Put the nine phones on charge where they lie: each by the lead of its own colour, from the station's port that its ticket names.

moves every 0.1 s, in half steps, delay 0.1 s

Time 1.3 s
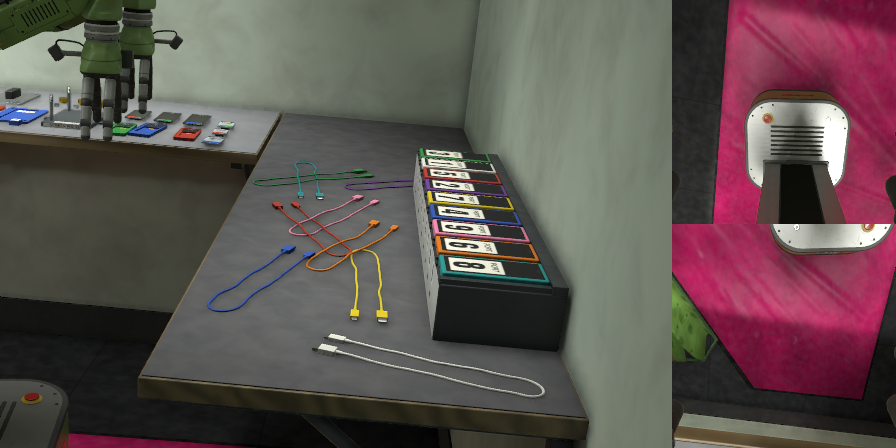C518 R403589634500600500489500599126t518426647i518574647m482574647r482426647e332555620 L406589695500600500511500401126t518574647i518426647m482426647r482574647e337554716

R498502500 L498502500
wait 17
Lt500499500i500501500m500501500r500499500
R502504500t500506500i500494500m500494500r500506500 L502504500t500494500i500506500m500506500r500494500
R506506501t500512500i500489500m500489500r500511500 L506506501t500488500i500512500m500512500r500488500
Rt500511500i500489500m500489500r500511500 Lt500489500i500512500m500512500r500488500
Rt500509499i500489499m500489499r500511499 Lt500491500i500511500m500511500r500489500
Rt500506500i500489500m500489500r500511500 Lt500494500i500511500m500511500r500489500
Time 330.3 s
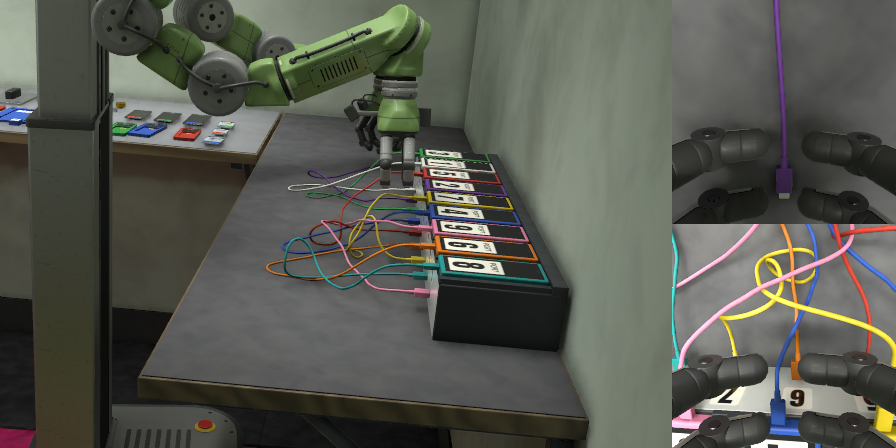C518 R533599598505599487507513599015t518484631i518515630m482515630r482484630e457563605 L538622760500600500429500570016t518516630i518484631m482484631r482516631e470566723

R495504390490500499500
R491502390490500499500
R485502391492500497500
R479502392492500497500
R475502394492500499500
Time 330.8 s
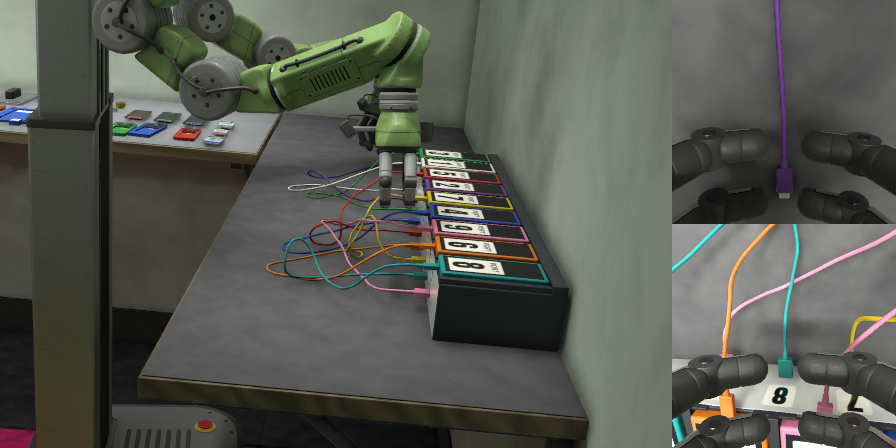C518 R531600569507598481507519598015t518484631i518515630m482515630r482484630e456564600 L538622760500600500429500570016t518516630i518484631m482484631r482516631e470566723

R470500394492500499500
R462502397492500499500
R458502398492500497500
R452502400492500497500
R446502405492500499500
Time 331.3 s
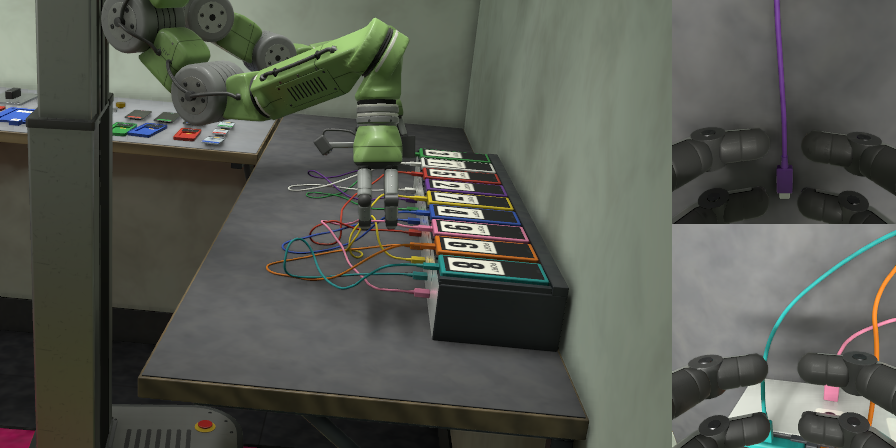C518 R522599540509596475507525597015t518484631i518515630m482515630r482484630e455565595 L538622760500600500429500570016t518516630i518484631m482484631r482516631e470566723

R441502407492502499500
R435502412492502499500
R432502418492500499500
R426502421492500499500
R420502425492500499500 L498502500
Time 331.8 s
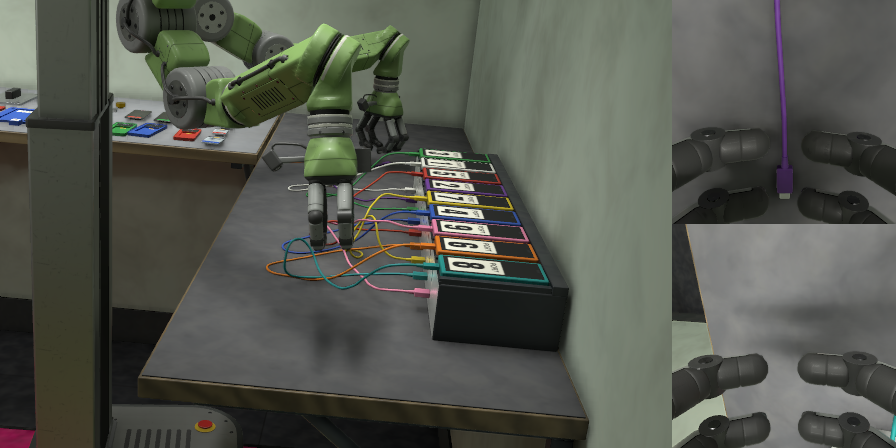C518 R505600516510595469508530595015t518484631i518515630m482515630r482484630e452567592 L538622760500600500429500570016t518516630i518484631m482484631r482516631e470566723

R417502430492500499500
R415502434492502499500
R415500436494502499500
R422502439494500499500
R435502450494500499500
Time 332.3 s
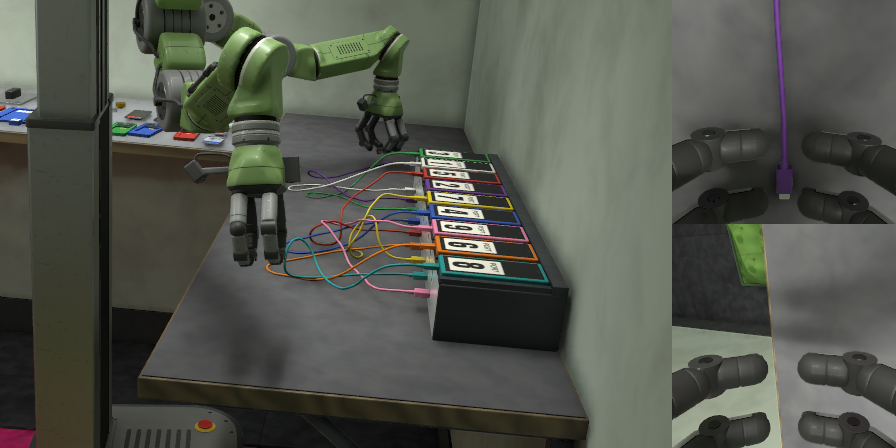C518 R482599497512592464509536593015t518484631i518515630m482515630r482484630e448568588 L538622760500600500429500570016t518516630i518484631m482484631r482516631e470566723

R454502464
R476502484
R494502497498502500500
hold
hold
